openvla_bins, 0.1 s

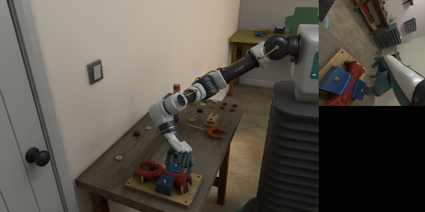R 67 232 977, -17 98 11, 84 20 -50, 44, tips 15 6 124, 15 87 125, 6 44 74, -10 41 64, -22 39 57. Base. Camera 755, -4 -90 -44

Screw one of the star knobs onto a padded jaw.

140 127 129 135 136 128 116 128 128 128 128 128 128 128 128 128 128 128 128 128 128 128 128 128 128
